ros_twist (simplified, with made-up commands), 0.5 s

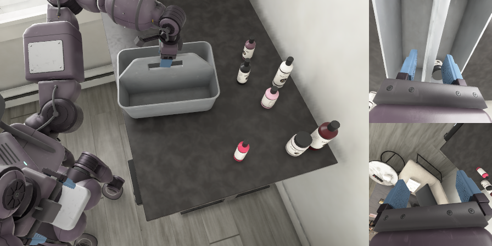R 459 3 489, 0 0 -100, 0 100 0, 94. L 418 588 221, -19 -11 -97, -47 88 -1, 50. Camera 732 36 1020, -17 38 -91, 93 37 -2

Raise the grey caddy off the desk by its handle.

right_twist: {linear: {x: 0.000, y: 0.000, z: 0.000}, angular: {x: 0.00, y: 0.00, z: 0.00}}
right_gripper: {position: 0.094}
left_twist: {linear: {x: -0.006, y: -0.001, z: -0.025}, angular: {x: 0.00, y: 0.00, z: 0.00}}
left_gripper: {position: 0.050}
